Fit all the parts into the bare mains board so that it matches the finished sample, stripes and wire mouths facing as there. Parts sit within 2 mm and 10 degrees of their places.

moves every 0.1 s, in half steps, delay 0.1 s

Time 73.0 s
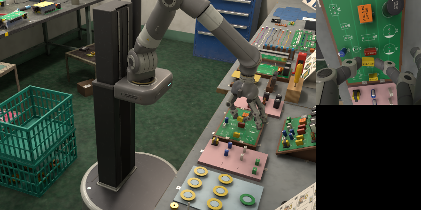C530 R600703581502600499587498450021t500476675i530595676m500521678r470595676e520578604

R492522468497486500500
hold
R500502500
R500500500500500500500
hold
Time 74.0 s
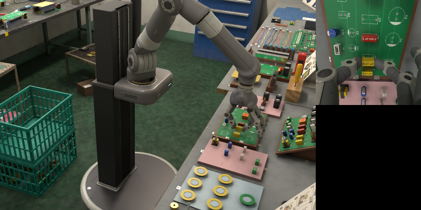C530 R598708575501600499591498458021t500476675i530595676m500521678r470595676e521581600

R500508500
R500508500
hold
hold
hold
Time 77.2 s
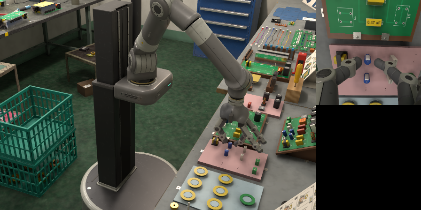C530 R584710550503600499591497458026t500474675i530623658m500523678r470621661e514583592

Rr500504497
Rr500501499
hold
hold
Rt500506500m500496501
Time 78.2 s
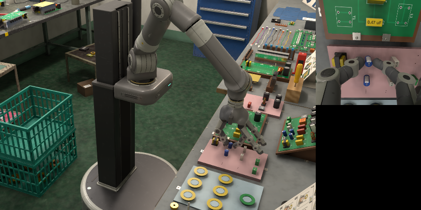C530 R585711550503600499591497458014t500481676i530624657m500518679r470623659e514584591

Rt500503498i500498502m500495497r500500499
Rt500504498i500494505m500493497r500497503
R500490500t500506498i500493506m500492497r500495504
R499468502i500492506r500496503
R503454512500514500500i500492506r500496503
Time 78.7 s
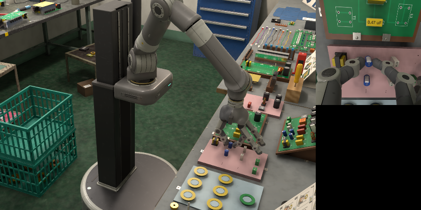C530 R584709550503600499591497458012t500482676i530619662m500517678r470618663e513582593

R507458531500540500500i500492506r500495504
R510470543500556500500i500492505r500494504
R510480549500562500500i500493504r500497502
R510486549500564500500
R510492549502564501500r500497501
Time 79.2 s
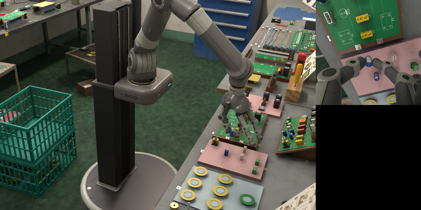C530 R587700560503600497564496423012t500482676i530607670m500517678r470611668e514576605

R510494549502564501500
R509496550500562500500i500499501m500493498r500496502e506490528
R512498550500562500500r500497502e506492525
R512502550500564500500e510494526
R510506549500564500500e512494524
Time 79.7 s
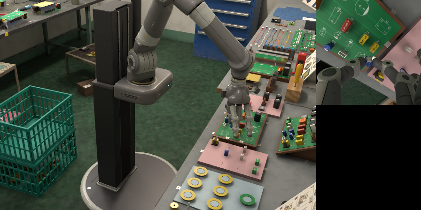C530 R589699573500600496507496400012t500483676i530605671m500518678r470606670e517574613

R510508549500562500500e511496521
R508516542500552500500
R506528528500536500500
R503528515500520500500
R501514506500508500500
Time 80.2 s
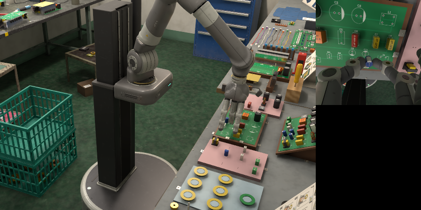C530 R592704584498600496460496408012t500483676i530605671m500518678r470605671e521574616

hold
hold
hold
R500508503496500502500
R502514504493500502500
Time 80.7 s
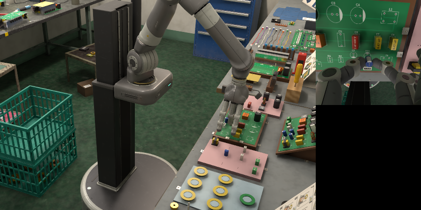C530 R591706584498600495459495409012t500483676i530605671m500518678r470605671e522574616

R504514505495500504500
R502512501
R500510500
R498508499
hold
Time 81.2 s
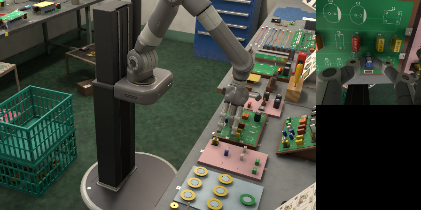C530 R592708585496600493459492409012t500483676i530605671m500518678r470605671e524575616

hold
hold
hold
hold
R500502500t500503499m500494498
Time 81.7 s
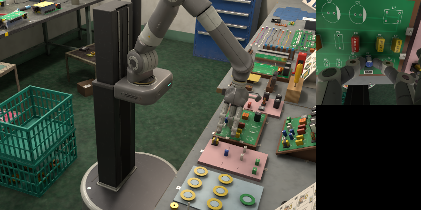C530 R592709585496600493459492409012t500483676i530605671m500518678r470605671e524575616

Rt500501500m500498500
Rt500499500m500501500
Rt500498500m500502500
Rt500497500m500503500
Rt500496500m500504500
Rt500495500i500509494r500509494
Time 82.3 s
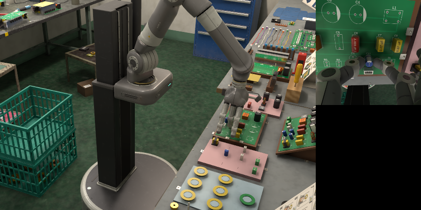C530 R592709585496600493459492409018t500479676i530605671m500521679r470605671e525575616

R500498500i500514491m500501499r500514491
R498480496500506500500i500514490r500514490
R497464490500514500500i500510492r500510492
R494464475500534500500i500505495
R489474461500552500500i500503497
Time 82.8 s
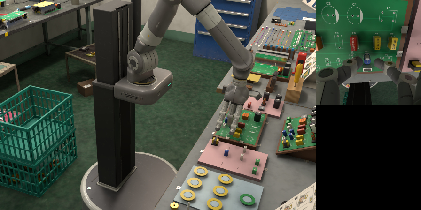C530 R591703582495600493447492416023t500476676i530618662m500522678r470619662e522574618

R489482456500560500500r500505496
R486488456500562500500
R487492455501564498500i500504497r500504496
R487492455501564498500
R487494455500562500500i500505496e502506481
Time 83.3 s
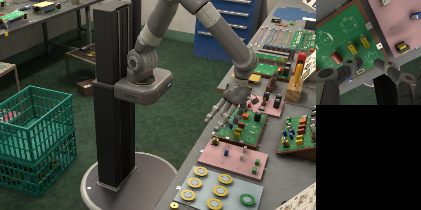C530 R588700571494600497410493456023t500476676i530618663m500522678r470624658e523575615

R487494455498562499500i500505496
R486496453500564497500i500505496
R487496455500562497500
R487498455500562497500
R487498455498562499500
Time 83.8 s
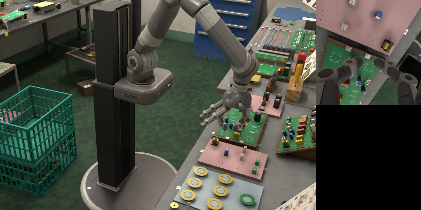C530 R584699557495600501403495522023t500476676i530624657m500522678r470625657e524577611

R486500456498562499500
R489500456498564499500
R487502455498564499500
R487504455498562499500
R486508456500560500500e509514479
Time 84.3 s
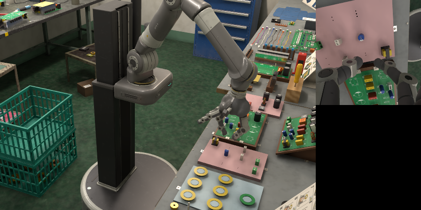C530 R581699545498600503434496575023t500476676i530625657m500522678r470625657e527580608

R488512457500558500500e512514481
R490522467500544500500e529516495
R495530481500528500500e541518506
R499520492497514500500e527512508
Re508502506
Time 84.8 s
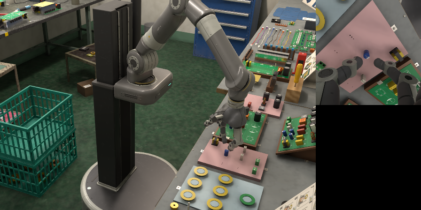C530 R579704537499600504466496594023t500476676i530625657m500522678r470625657e534584606

hold
hold
R500512500t500499499m500501500
R499522502e514510498
R499526502e520512500
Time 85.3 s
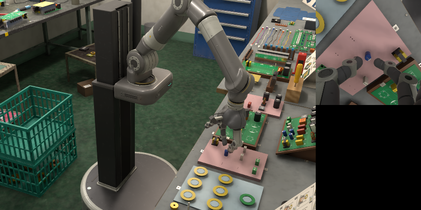C530 R578707537499600503465496594024t500475676i530625657m500523678r470625657e536585606

R500524500e517510501
R500518500e514508501
R500512500e513508503
Re508504503
R500500500
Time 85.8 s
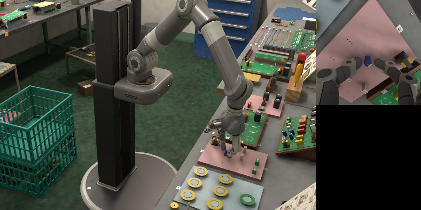C530 R578711537498600503465496594025t500475676i530625657m500523678r470625657e539587607

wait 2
Rt500503500m500496500
Rt500504500
Rt500504500m500496500
Rt500504500m500496500
Rt500504500m500496500
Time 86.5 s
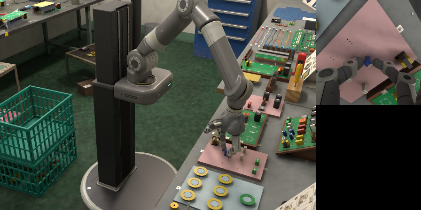C530 R578711537499600503465497594015t500479675i530625657m500518678r470625657e539587607

Rt500504500m500496500
Rt500499500m500499500
Rt500502499i500497502m500495498r500497503
R500498500i500494505m500494498r500493506
R500480500t500504499i500493506r500493506e503496510
R501462506500496500500i500492506r500492506e500490523
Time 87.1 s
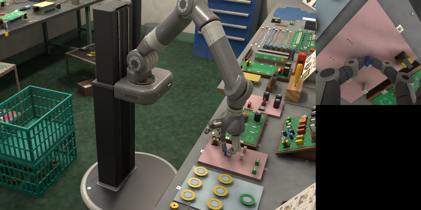C530 R578710537499600503465496594012t500480676i530620660m500516678r470620661e540587608

R508456529500478500500i500492506r500492506e490478530
R515460549500460500500i500492506r500492506e479472534
R521466562500450500500i500492505r500492505
R520478569502446501500
R522484570502444501500
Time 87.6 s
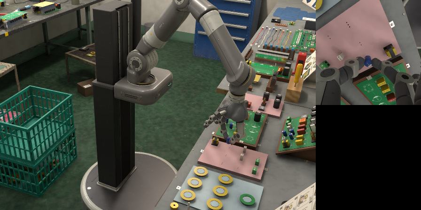C530 R582700548498600502437497578012t500481676i530608670m500516678r470608669e534579617

R523488568502444501500i500498501r500498501
R520492569502444501500
R522496570500444500500
R523498568500444500500
R522500570502444501500
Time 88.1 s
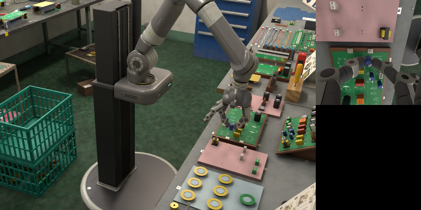C530 R588697570497600501404497528012t500481676i530605671m500516678r470606671e529575625

R520504569502446501500
R523508568503446500500
R521514567501446498500
R519520563500450500500
R513528548500462500500
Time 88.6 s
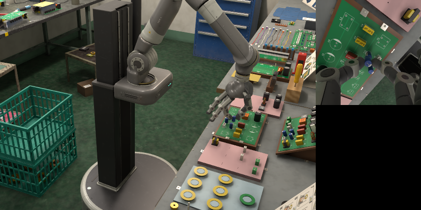C530 R594700587497600499402497480012t500481676i530605671m500516678r470606671e527573629

R511532529500476500500
R505520514
R501504506501498498500
hold
hold
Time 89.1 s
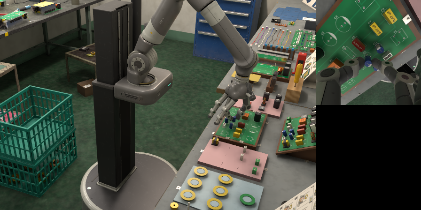C530 R595705593497600499406497465012t500481676i530605671m500516678r470605671e529574629

R500508500500500500500
R500514500
R500514500
R500510500
R499508502
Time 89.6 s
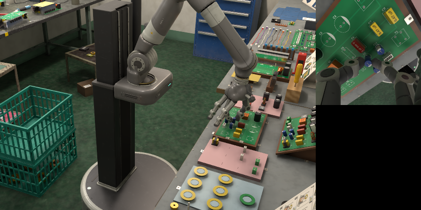C530 R595707593497600499406497465012t500481676i530605671m500516678r470605671e531575629

R500508500
hold
R498502499
hold
hold
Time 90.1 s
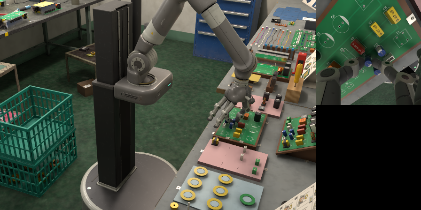C530 R595709593497600499406497465012t500481676i530605671m500516678r470605671e531575629

R500500500t500503499m500496499
R500502500t500501500m500499500
Rt500499500m500501500
Rt500498500m500502500
Rt500496500m500503500
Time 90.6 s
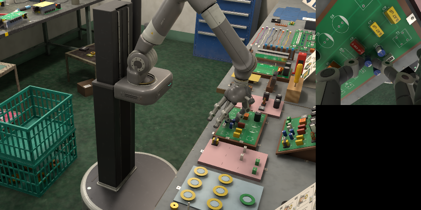C530 R595709593497600499406497465016t500479676i530605671m500518678r470605671e531575629

Rt500496500m500504500
Rt500498500i500505497r500504497
R500496500500498500500t500499500i500512492r500511493
R501478498500496500500i500514491r500515490
R501462493500490500500i500512491m500501500r500513491
R500464477500470500500t500499500i500508494r500508494
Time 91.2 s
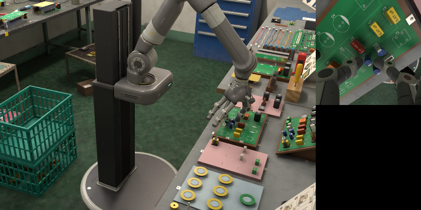C530 R595705592497600499408497461022t500476676i530621661m500521678r470620661e529574629

R502474461500450500500r500504496
R503484454500440500500i500505496
R503488454499436502500i500504496r500503497
R503492454499436502500
R504494455499438502500i500501499r500505496
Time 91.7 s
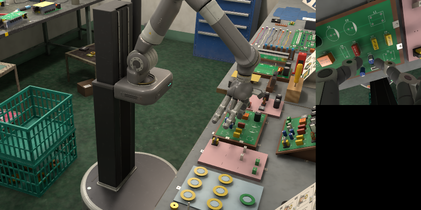C530 R596700581498600497438496422023t500476676i530624658m500522678r470621660e528575624

R502494451497436500500r500505496
R503496454497436500500r500503497e495506471
R503498454497436500500r500500499
R504498452497438500500r500501499
R503498454496438499500r500504497
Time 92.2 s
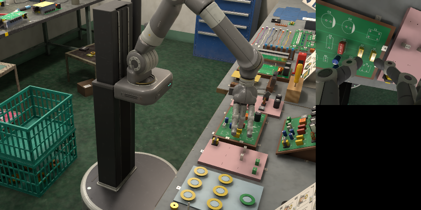C530 R597699568500600494495494400023t500476676i530625657m500522678r470622660e527576617

R500500454496436499500
R501500453496436499500r500502498
R501502453498438499500
R503504454498438499500
R501506453498436499500
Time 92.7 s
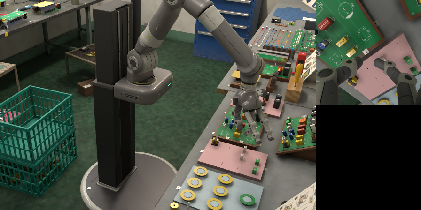C530 R598699555505600492554491416023t500476676i530625657m500522678r470625656e526579608

R501510453498436499500
R502514456500440500500
R501518466501454498500
R503520477501468498500
R501514488498484499500
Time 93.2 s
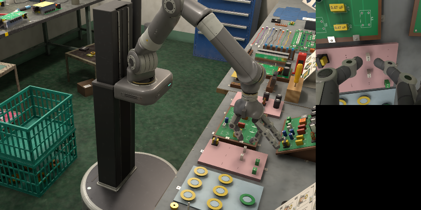C530 R599704544509600496590490458023t500476676i530625657m500522678r470625657e525584597

hold
hold
hold
R497510500500502500500t500501500m500499500
R497520500t500504499i500497503m500494498r500496503
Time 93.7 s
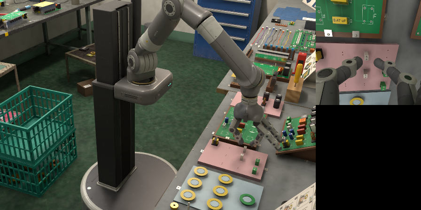C530 R598705543509599496591490459023t500476676i530625657m500522678r470625657e525584597

R499526502500502500500t500501500i500500499m500499500r500499500
R500524500t500501500r500501499
R500518500
R500512500i500503497
Ri500503497
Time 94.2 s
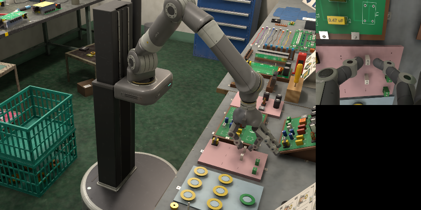C530 R598711543509599496590490458020t500477676i530620661m500520678r470625656e527586595

Ri500503497
hold
Ri500503497
Rt500504500i500506494m500496500
Rm500495500
Rt500505500m500495500
Rt500505500m500495500
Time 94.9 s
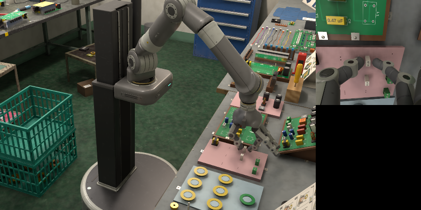C530 R598711543509599496590490458013t500480676i530619662m500517678r470625656e527586595

Rt500504500m500495500
Rt500505500m500494500
Rt500501499m500496498r500499501
Rt500504498i500503497m500492496r500495504
Rt500508496i500499501m500487493r500493506
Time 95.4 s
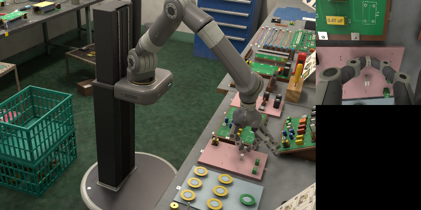C530 R598711543509599496590490458006t500483676i530618662m500513678r470624658e527586595

Ri500495504m500488495r500492506
R500496500t500509497i500494504m500488495r500492506
R500478503500498500500i500494504r500492506
R500460510500494500500i500494504r500492505
R499452534500476500500i500492505r500492505
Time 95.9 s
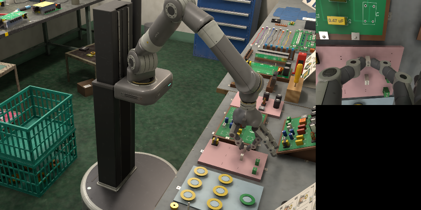C530 R598706544510599496591489460005t500484676i530610669m500512678r470611667e525584597

R500456558502458501500r500492505
R501466574500448503500i500495503r500492505
R501476580500444503500i500496502r500492504e474478523
R500484581500444503500i500496502r500491504
R500488581502444504500
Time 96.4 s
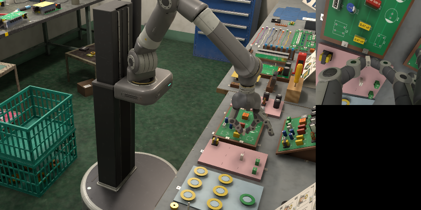C530 R598698564509600500599491508005t500484676i530601674m500512678r470598674e518577605

R502490582502444504500i500497501r500496502
R502494582500444503500
R500496581500444503500i500497501
R500498581500444503500i500496502
R502502582500442503500
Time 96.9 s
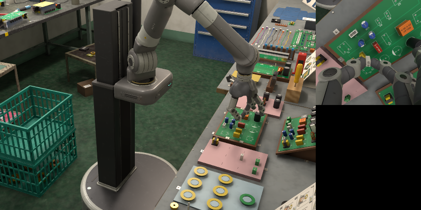C530 R598696585506600503584494554005t500484676i530597675m500512678r470595676e516574611

R500506581499442502500
R501514580499446502500
R501522574502450501500
R501534551502464501500
R499540527500482500500
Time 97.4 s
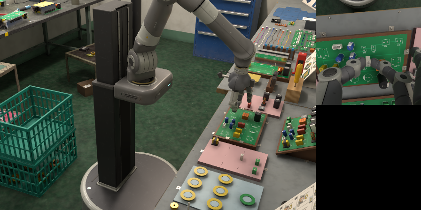C530 R598700606502600504546495589005t500484676i530595677m500512678r470595676e518574613

R499528512500492500500
R500508503501498498500
hold
hold
R501508498
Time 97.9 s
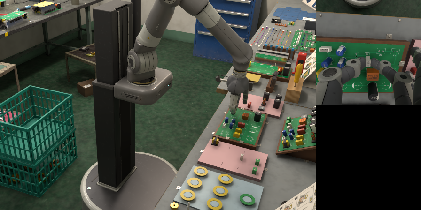C530 R598705609502600505541495591005t500484676i530594677m500512678r470595676e519575612

R501514498500502500500
R500514500
R499510502
R500508500
R500508500
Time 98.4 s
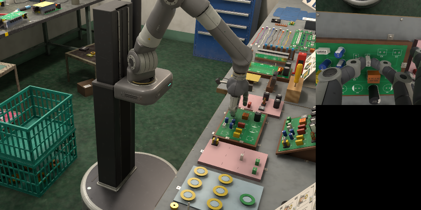C530 R598708609502600505542495591005t500484676i530594677m500512678r470595676e521576611

hold
hold
hold
R500502500t500504498m500494498
Rt500501500m500499500
